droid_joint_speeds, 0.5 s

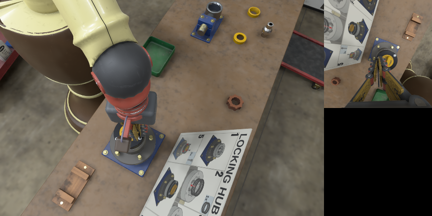R joints 35 16 30 85 0 48 -140, 520 -345 190, 0 -1 -100, -97 -26 0, 4. Torso joints 259. Camera 629 -487 726, -13 38 -91, 94 35 1

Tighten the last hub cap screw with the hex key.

[0.01, 0.01, 0.01, 0.00, 0.01, -0.02, -0.35, 1.00, 0.000]
